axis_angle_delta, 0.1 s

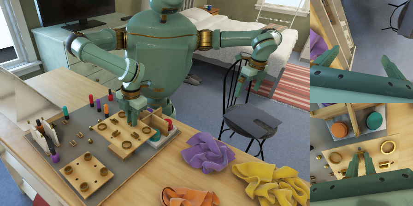R 602 -164 126, 0 0 -100, 72 69 0, 17. L 477 344 174, 0 0 -100, -38 92 0, 110. Camera 1190 -162 634, -81 11 -58, 10 99 5

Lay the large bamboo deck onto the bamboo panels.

right position: -2.8 3.0 2.2; rotation: -0.47 0.84 0.29 0.2; gripper: 0.0
left position: 0.0 0.0 0.0; rotation: -0.47 -0.64 0.60 0.1
